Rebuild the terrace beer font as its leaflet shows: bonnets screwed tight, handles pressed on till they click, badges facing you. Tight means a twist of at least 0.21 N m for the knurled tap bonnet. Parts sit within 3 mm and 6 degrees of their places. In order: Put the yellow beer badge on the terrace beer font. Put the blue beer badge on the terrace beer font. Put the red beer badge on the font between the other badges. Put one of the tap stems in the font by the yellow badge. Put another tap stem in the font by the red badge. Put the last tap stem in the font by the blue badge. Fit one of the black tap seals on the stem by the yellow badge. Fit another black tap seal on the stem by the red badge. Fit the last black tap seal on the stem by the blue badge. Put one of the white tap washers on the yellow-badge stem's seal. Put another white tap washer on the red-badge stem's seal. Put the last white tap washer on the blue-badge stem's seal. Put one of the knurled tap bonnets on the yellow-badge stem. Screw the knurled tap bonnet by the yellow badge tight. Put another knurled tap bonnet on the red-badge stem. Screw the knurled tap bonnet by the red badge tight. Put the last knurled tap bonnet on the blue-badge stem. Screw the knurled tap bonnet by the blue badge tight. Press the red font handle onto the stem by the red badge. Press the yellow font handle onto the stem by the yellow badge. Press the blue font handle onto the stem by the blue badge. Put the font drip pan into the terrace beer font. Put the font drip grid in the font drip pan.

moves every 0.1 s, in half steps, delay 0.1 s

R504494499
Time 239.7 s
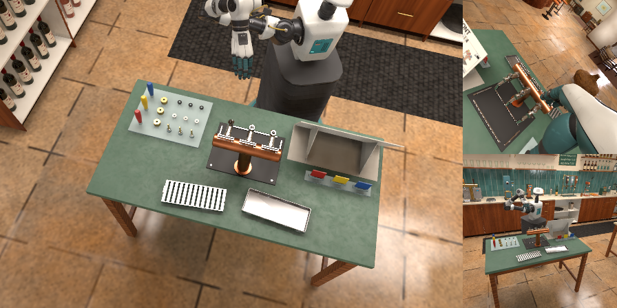C563 R528783498500600500517500401096t515488623i521606624m504606625r487607622l472604602e496788574

R504490501e498504493
R503482503e498496495
R503472503e496482499
R504460501e497466503
R504450501e497452508
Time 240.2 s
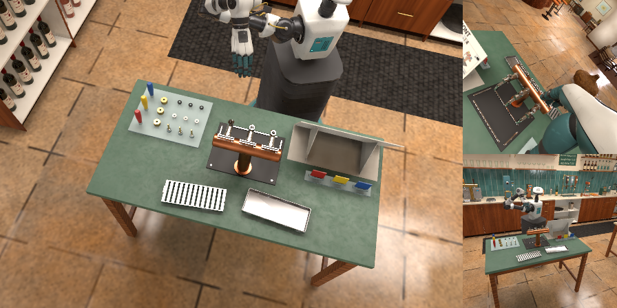C563 R528778498500600500517500401096t515488623i521606624m504606625r487607622l472604602e496782576

R504442501498500499500e504432520
R504438499e515414535
R504444499e511428523
R504452499e500450506
R503458497e493464495
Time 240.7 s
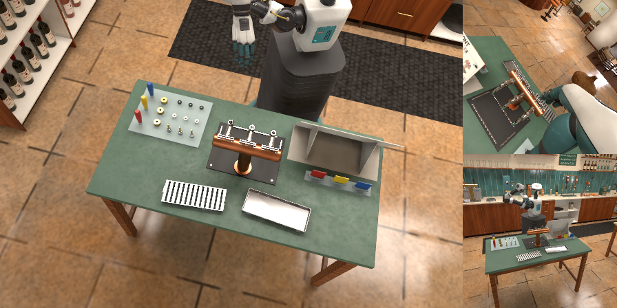C563 R528765499500600499517499401096t515488623i521606624m504606625r487607622l472604602e499762584

R503458497e496458501
R503456497e497456501
R505458498e496460499
R505458498e494462498
R505460498e495464496
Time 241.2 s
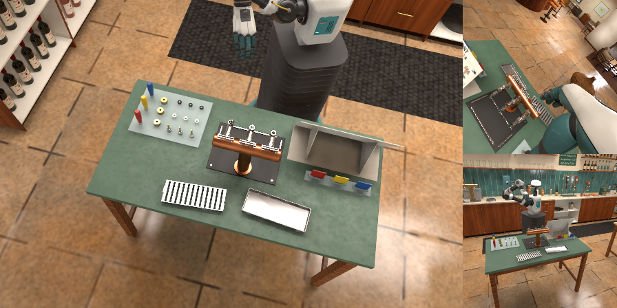C563 R528755498501600499517499401096t515488623i521606624m504606625r487607622l472604602e500749586

R503460497e495466496
R503460497e495464496
R503460497e495466496
R505458498e496460499
R505460498e493466495
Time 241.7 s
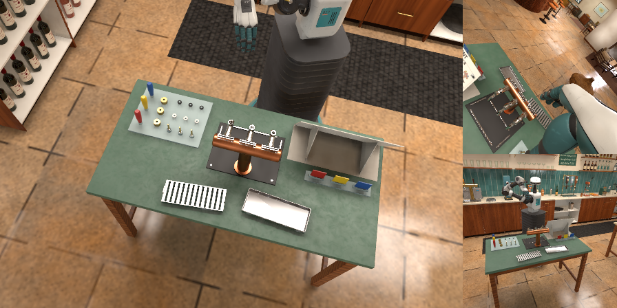C563 R528745498501600499517499401096t515488623i521606624m504606625r487607622l472604602e500737587

R505460498e494468494
R503462497502500501500e492470493
R503460497e494466494
R504456495e494462494
R506456496e491470490
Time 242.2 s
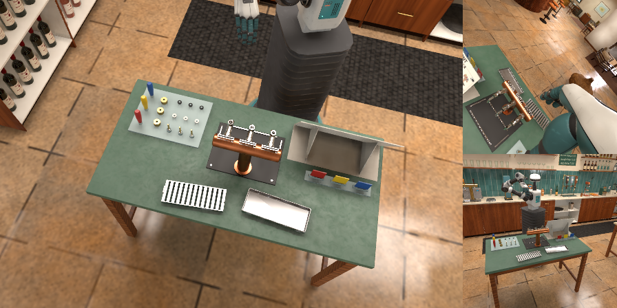C563 R528735498500600500517500401096t515488623i521606624m504606625r487607622l472604602e500725588

R505462498e481488481
R505474498e480502478
R504486495e488506485
hold
hold
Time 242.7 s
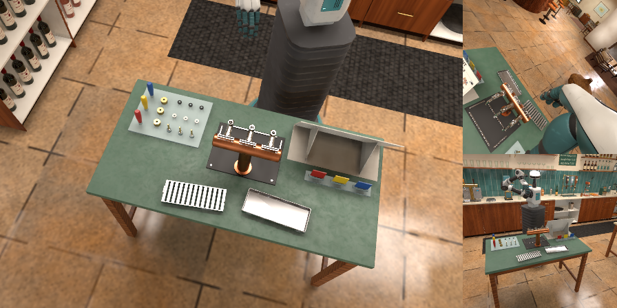C563 R528730498501600500517500401096t515488623i521606624m504606625r487607622l472604602e498722585

hold
hold
hold
R503496497
R505502491501498503500
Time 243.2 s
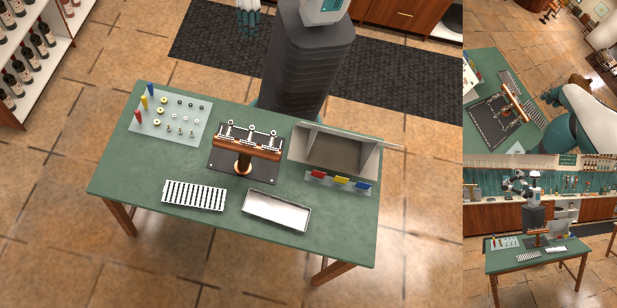C563 R528730498500600500517500401096t515488623i521606624m504606625r487607622l472604602e498722586

R509512486501492503500
R514524479503486503500
R519538470504482501500
R521550463505478504500
R527558459505474504500
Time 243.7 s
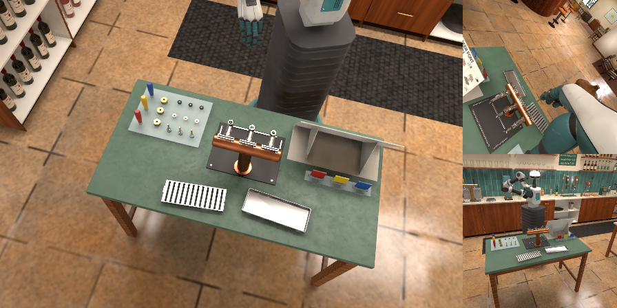C563 R531739492498600503530503405096t515488623i521606624m504606625r487607622l472604602e495728577

R533564459503472503500
R541570461504470501500
R545576461502466501500e491586427
R549578462502466501500e497596429
R554578466500466500500e505596432
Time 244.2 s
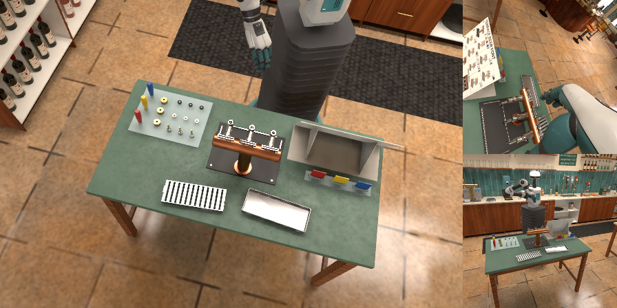C563 R540759483496600505556506417096t515488623i521606624m504606625r487607622l472604602e493747560

R556572473498468499500e511584444
R558570478499470497500e516584455
R556564484498474495500e518574460
R551554486498476495500e519568470
R546546490497480497500e516558478
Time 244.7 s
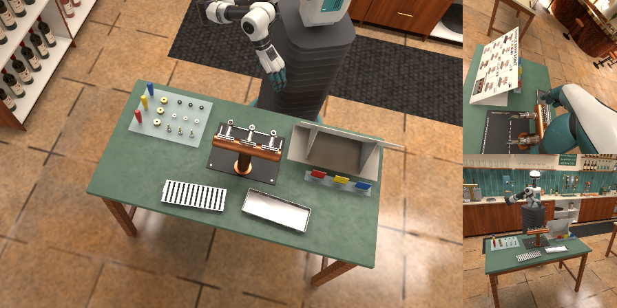C563 R554778477498600502575503434096t515488623i521606624m504606625r487607622l472604602e497769547

R538536494497484497500e515544486
R532528498497488497500
R523518500499492497500
R513504498498494499500
R507498498
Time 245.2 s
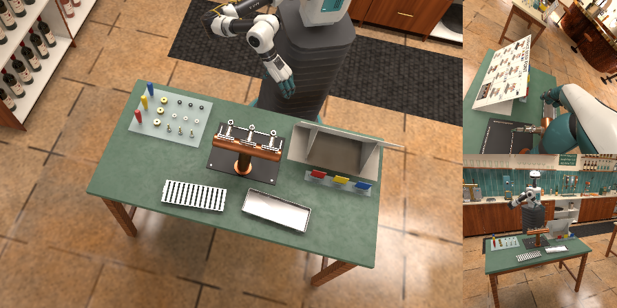C563 R560785477500600500582500442096t515488623i521606624m504606625r487607622l472604602e501779544

hold
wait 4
R506494500
R506492500
hold
hold
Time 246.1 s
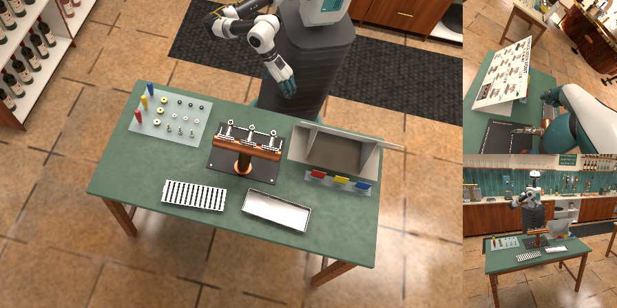C563 R561784477500600500582500443096t515488623i521606624m504606625r487607622l472604602e502780543

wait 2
Ri501500500r500492501l500499501
Ri502500500m501500500r500462496l502480507
Rm502500500r502437471l505448499
Ri502500500m502500500r502445450l507437472
Rr502471450l505456452
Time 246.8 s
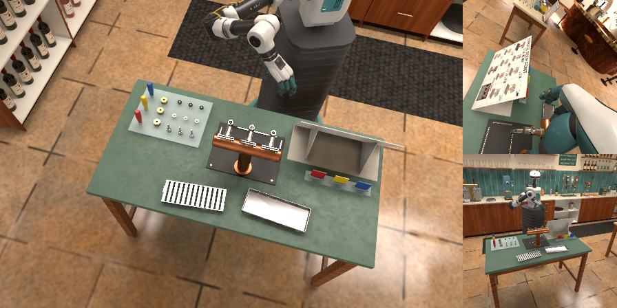C563 R561784477500600500582500443096t515488623i523605624m506606625r489546596l476554602e502780543

Rr501494474l502485459
Rl500500480
Rr501500498
Rl501500498 B500501499
Rr500500498 B500505497
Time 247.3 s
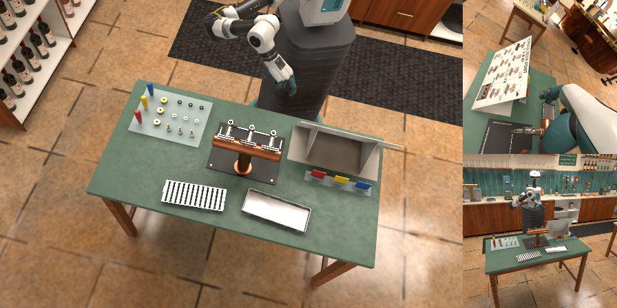C563 R561785477500600500582500442096t515488623i524605624m506606625r490540569l479539560e502780543

Rr500500498 B500511493
B499516489
B499522485
R508496501500500500500 B500528482
B500533478
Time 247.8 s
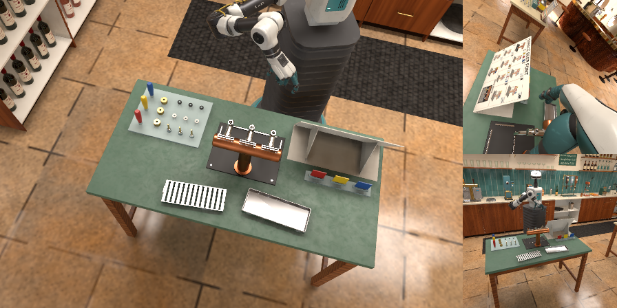C563 R565785481500600500579500439096t515488623i524605624m506606625r490540567l479539560e510780550

B499537476
B499542472
B500548468
B500552466
B500555464
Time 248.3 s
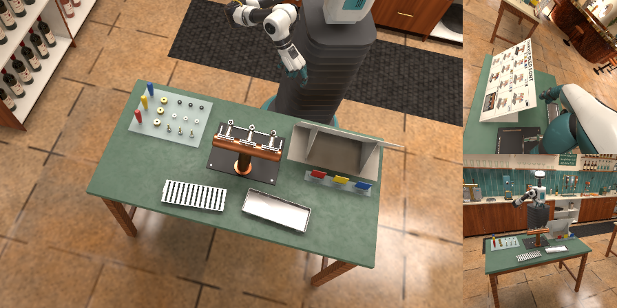C563 R577785491500600500572500431096t515488623i524605624m506606625r490540567l479539560e529780565

B500559461
B500562459
B500565457
B501567456
B501569455
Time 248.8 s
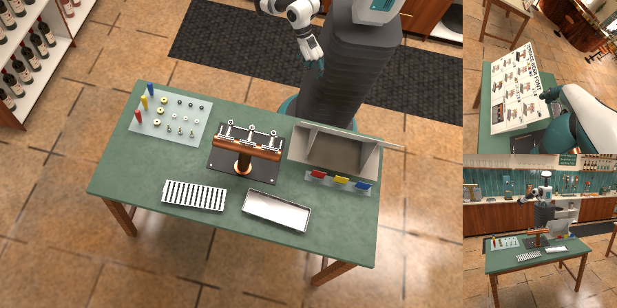C563 R596785503500600500561500420096t515488623i524605624m506606625r490540567l479539560e560780583

B500570454
B500571453
B501572452
B501571453
R499498496 B501572452
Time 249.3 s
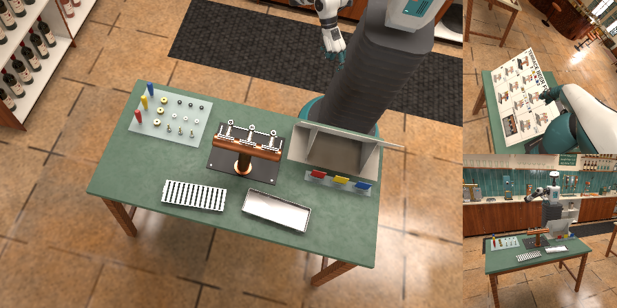C563 R619785512500600500546500411096t515488623i524605624m506606625r490540567l479539560e598780598

B500569454
B500570454
B500567456
B501565457
B501563458
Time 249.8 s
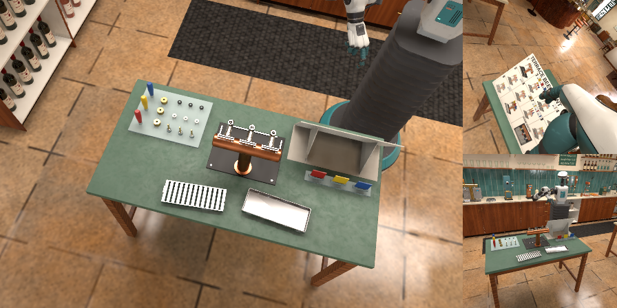C563 R643784518500600500530500405096t515488623i524605624m506606625r490540567l479539560e636779606

B500559461
B500557463
B500552466
B499547468
B499543471
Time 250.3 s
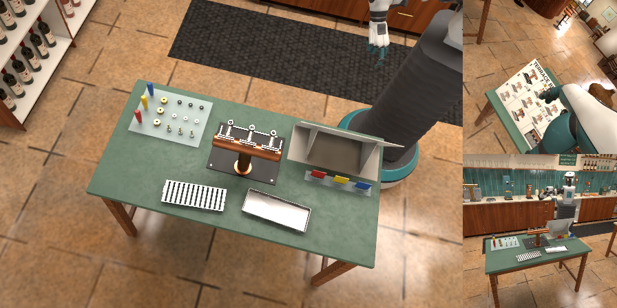C563 R662784518500600500517500402096t515488623i524605624m506606625r490540567l479539560e667779608

B500539475
B500534478
B499528481
B499523484
B500517489
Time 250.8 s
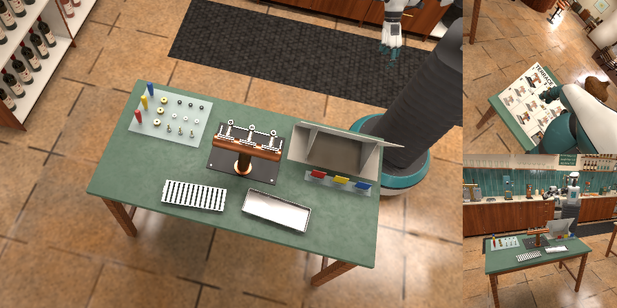C563 R673784518500600500509500400096t515488623i524605624m506606625r490540567l479539560e685779607

B500512492
B500506496
hold
B502503499
B503506497
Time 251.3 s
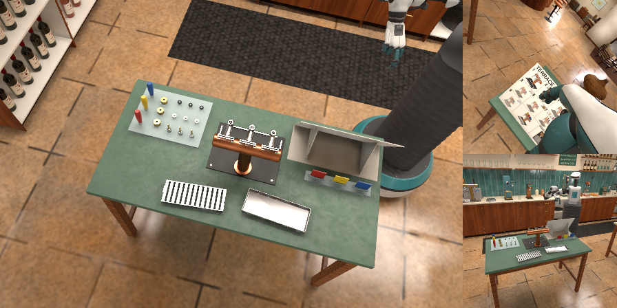C563 R675785518500600500508500400096t515488623i524605624m506606625r490540567l479539560e689779606

B505510494
B507513493
B509517491
B511520489
B513522487
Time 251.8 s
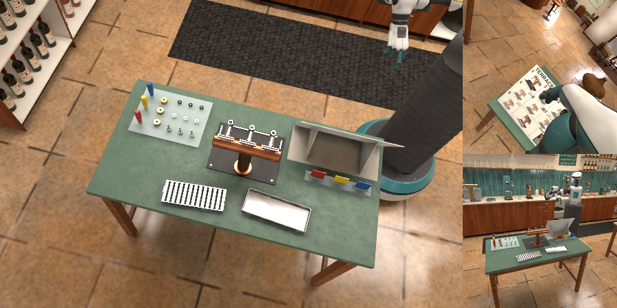C563 R678784513500600500505500400096t515488623i524605624m506606625r490540567l479539560e694780600

B514525486
B515528484
B518532482
B520535480
B521538479
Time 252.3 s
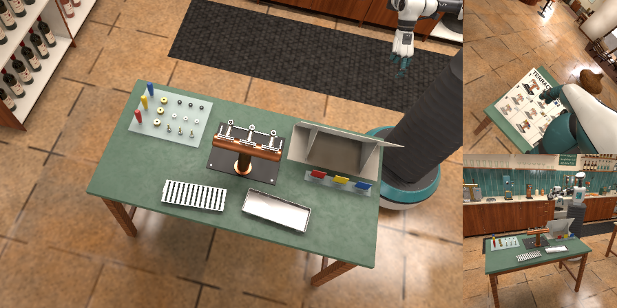C563 R682784504500600500499500400096t515488623i524605624m506606625r490540567l479539560e703780590

B522540478
B524543476
B525544475
B527547473
B528550472
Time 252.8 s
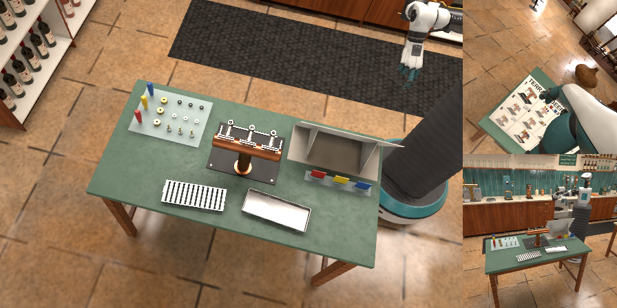C563 R687784490500600500490500401096t515488623i524605624m506606625r490540567l479539560e716780574

B530552470
B530553470
B532556468
B533557468
B534559467
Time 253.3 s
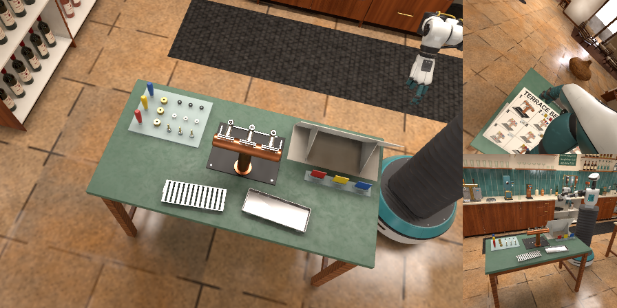C563 R692784471500600500478500402096t515488623i524605624m506606625r490540567l479539560e730780551

B534560466
B536562465
B537563464
B537563464
B537565463
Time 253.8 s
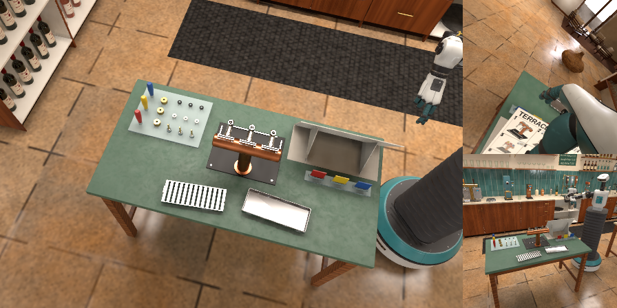C563 R695784449500600500466500406096t515488623i524605624m506606625r490540567l479539560e743780523

B538566462
B539566462
B538566462
B538567462
B539567462
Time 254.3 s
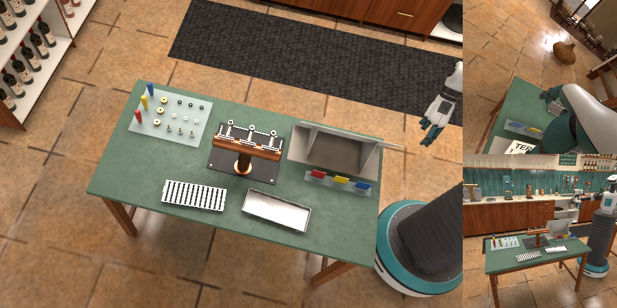C563 R694784425500600500453500412096t515488623i524605624m506606625r490540567l479539560e753779492

B539567462
B539568462
B539567462
B540568462
B538565463
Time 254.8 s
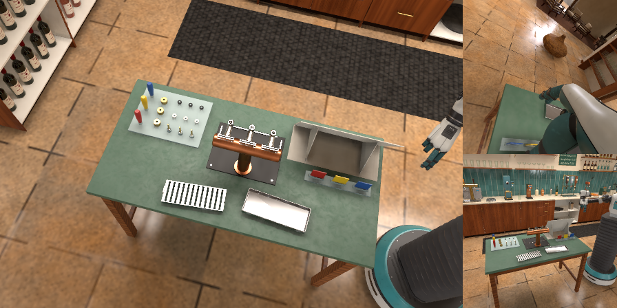C563 R690784401500600500441500419096t515488623i524605624m506606625r490540567l479539560e758779459

B538566462
B537564463
B537563464
B536562465
B535561465
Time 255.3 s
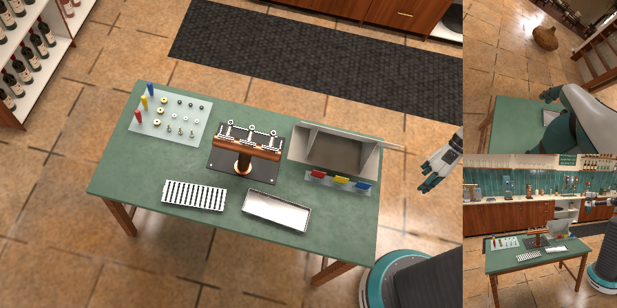C563 R684784379500600500430500428096t515488623i524605624m506606625r490540567l479539560e759779427

B534560466
B533558467
B532556469
B532555469
B530552470
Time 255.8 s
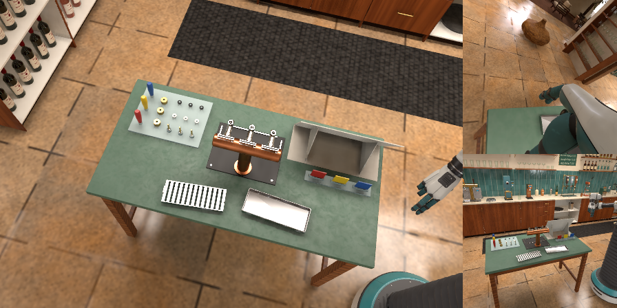C563 R675784360500600500422500437096t515488623i524605624m506606625r490540567l479539560e755779399

B529551471
B527548473
B527547473
B524543475
B523541477
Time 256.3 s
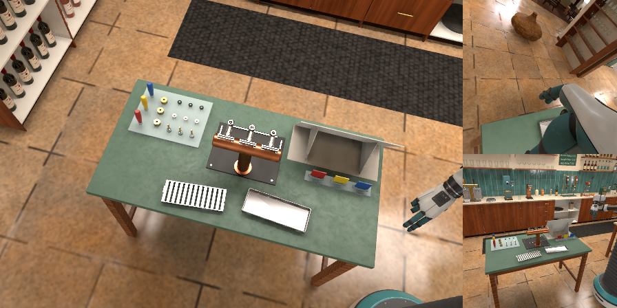C563 R666784346500600500416500445096t515488623i524605624m506606625r490540567l479539560e750779376

B522539479
B520535480
B518533481
B517530483
B515527485
